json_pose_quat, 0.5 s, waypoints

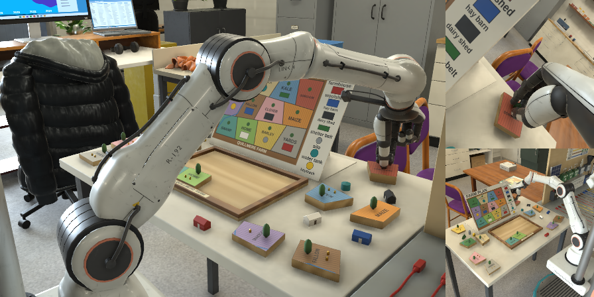R 834 -44 850, 8 3 -100, 90 43 8, 3, tips 21 53 177, 34 77 179, 9 78 178, -14 57 90, -30 56 81. Base. Camera -162 -589 1284, 59 72 -35, 77 -64 -1
{"arm": {"position": [0.834, -0.044, 0.850], "rotation": [0.026, 0.533, 0.845, 0.032], "gripper": 0.003, "thumb": [0.021, 0.053, 0.177], "index": [0.034, 0.077, 0.179], "middle": [0.009, 0.078, 0.178], "ring": [-0.014, 0.057, 0.090], "little": [-0.030, 0.056, 0.081]}, "base": [0.000, 0.000, 0.000]}

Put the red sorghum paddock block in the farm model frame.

{"arm": {"position": [0.776, -0.049, 0.914], "rotation": [0.028, 0.541, 0.840, 0.033], "gripper": 0.000, "thumb": [0.022, 0.063, 0.174], "index": [0.032, 0.071, 0.177], "middle": [0.009, 0.073, 0.176], "ring": [-0.014, 0.058, 0.082], "little": [-0.030, 0.058, 0.075]}}
